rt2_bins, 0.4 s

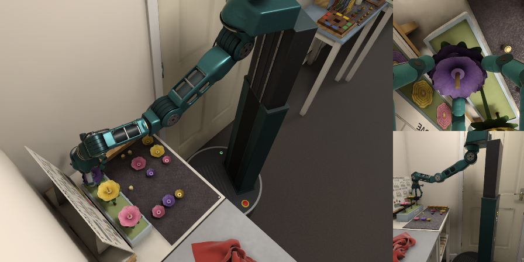R 673 123 172, 0 0 -100, -82 57 -1, 66, tips 0 -42 152, 35 20 152, -36 21 152. Base. Camera 535 765 1249, -23 -53 -81, -94 34 5

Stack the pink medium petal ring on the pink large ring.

0 121 124 138 128 128 129 135 128 128 128 129 128 128 128 128 128 128 128 128
